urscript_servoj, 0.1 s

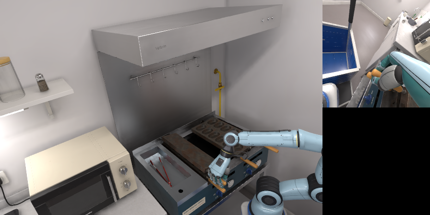R joints -78 -67 55 110 27 68 -65, 212 249 918, 8 -10 -99, -71 69 -13, 0, tips 20 53 146, 25 68 151, 5 55 146, -15 60 144, -34 73 131. Camera -684 300 1862, 86 23 -45, 19 -97 -12
servoj([-1.3623, -1.1649, 0.9678, 1.9186, 0.4757, 1.1784, -1.1292])
rq_move(255)
set_thumb([0.020, 0.053, 0.146])
set_index([0.025, 0.068, 0.151])
set_middle([0.005, 0.055, 0.146])
set_ring([-0.015, 0.060, 0.144])
set_little([-0.034, 0.073, 0.131])

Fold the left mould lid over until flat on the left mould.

servoj([-1.2133, -1.2147, 0.9563, 1.9902, 0.6790, 1.1744, -1.3397])
set_thumb([0.021, 0.076, 0.135])
set_index([0.023, 0.044, 0.142])
set_middle([0.006, 0.053, 0.145])
set_ring([-0.015, 0.059, 0.144])
set_little([-0.033, 0.068, 0.130])
